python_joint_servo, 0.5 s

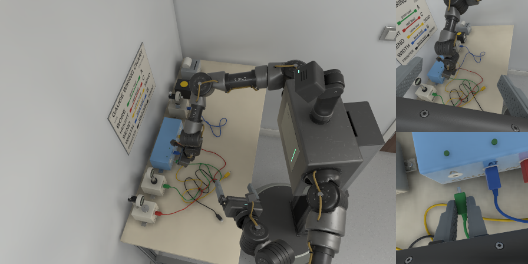R joints 84 10 -124 86 -56 -30 1, 597 -150 880, 43 -12 -90, -26 -97 1, 15. L joints 57 71 -17 143 -48 28 -101, 359 191 1330, 17 -92 -36, -91 0 -43, 110. Torso joints 848. Base. Camera 415 605 2345, 5 -53 -85, -100 4 -8
right.servo_j([1.473, 0.181, -2.161, 1.496, -0.975, -0.515, 0.023])
right.gripper.move(0.015)
left.servo_j([0.988, 1.232, -0.296, 2.493, -0.844, 0.488, -1.755])
left.gripper.move(0.110)
torso.move(0.848)
base.move(0.000, 0.000, 0.000)

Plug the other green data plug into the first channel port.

right.servo_j([1.471, 0.181, -2.162, 1.446, -0.950, -0.488, -0.022])
right.gripper.move(0.000)
